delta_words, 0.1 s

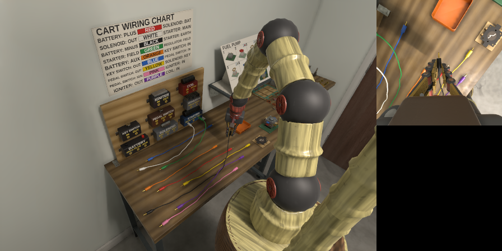R 250 843 915, 2 98 20, 96 4 -28, 11. Camera 1833, 1 65 76, 100 -1 0

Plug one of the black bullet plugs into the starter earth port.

R left 45 up 13 away 25 ccw 13 tipright 1 close 11
